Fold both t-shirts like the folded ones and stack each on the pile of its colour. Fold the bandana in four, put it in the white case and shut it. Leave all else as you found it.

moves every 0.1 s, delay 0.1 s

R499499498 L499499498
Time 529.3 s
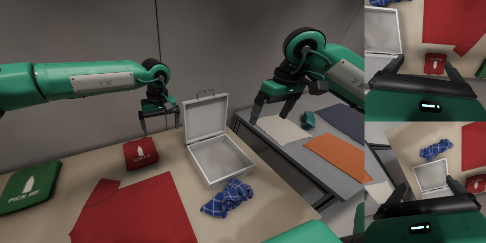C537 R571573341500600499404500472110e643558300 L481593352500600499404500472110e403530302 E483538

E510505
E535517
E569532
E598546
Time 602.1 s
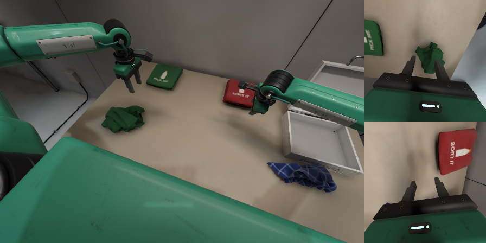C555 R582628353512594532528466590050e640567269 L449611370500600500465500406051e369545323 E520555

R501475465484500506500
R501477467485500505500
R501480471487500504500
R501485478490501503500
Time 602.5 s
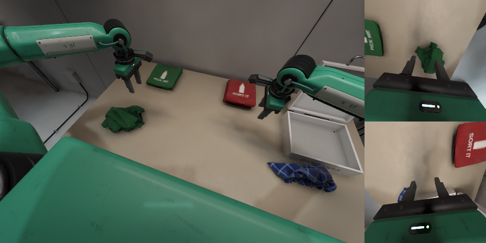C555 R582618339504599511529489595050e644562265 L449611370500600500465500406051e369545324 E520555

R501489484493501503500
R500494491496500502500
hold
hold
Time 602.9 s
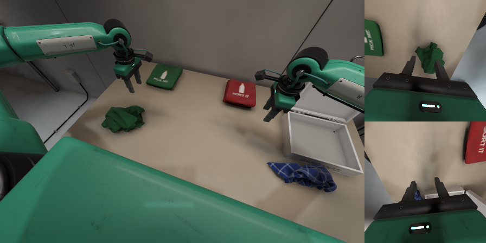C555 R582613332500600500530500595050e645560263 L449611370500600500465500406051e369545324 E520555

hold
hold
B500501500
B500507500
B500518500
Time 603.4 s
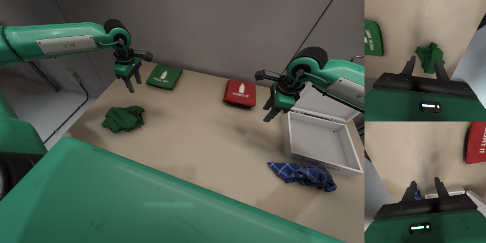C555 R582613332500600500530500595050e645560263 L449611370500600500465500406051e369545324 E520555

B500531500
B500543500
B500553499
B500559499
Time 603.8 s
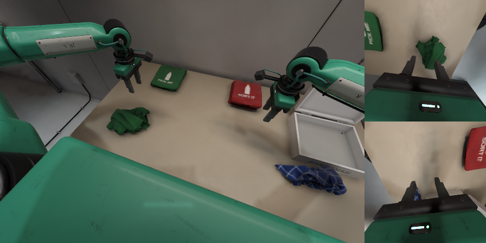C555 R581613332499600500530500595050e643560264 L449610370499600500465500406051e367545324 E520555

R500499499 B500563500
B500565500
B500564499
B500560499
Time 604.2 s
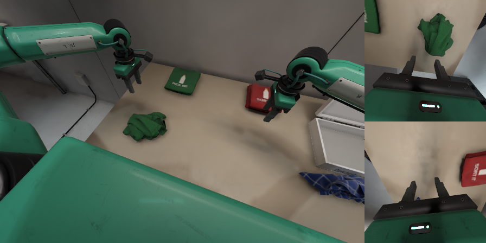C555 R582613332500600500530500595050e645560263 L449611370500600500465500406051e369545324 E520555

B500552500
R502499498500500500500 B500543500
B500531500
B500519500
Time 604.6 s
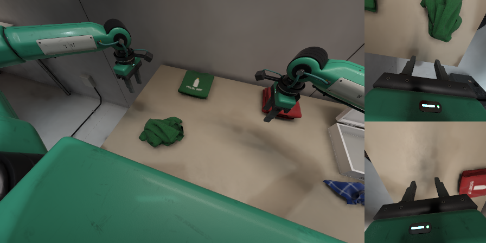C555 R583613332500600499530501595050e646560263 L450611370500600500465500406051e370545323 E520555

R503500498
hold
hold
hold
